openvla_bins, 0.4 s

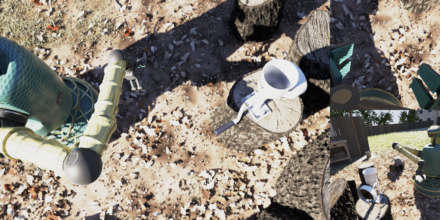R -118 -160 1307, 34 22 91, 3 97 -24, 112. Camera 1689, -9 -30 -95

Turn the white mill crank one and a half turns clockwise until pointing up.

173 185 110 135 157 96 255
